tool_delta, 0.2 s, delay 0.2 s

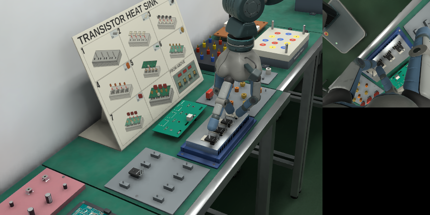R 143 576 934, -5 100 -3, -84 -2 54, 4, tips 0 -11 158, 123 0 139, 0 11 157, -123 0 139. Camera 659, -3 51 86, 100 6 0

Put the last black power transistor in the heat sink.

R541520482499500500536t500482500i501500499m500518500r500500499
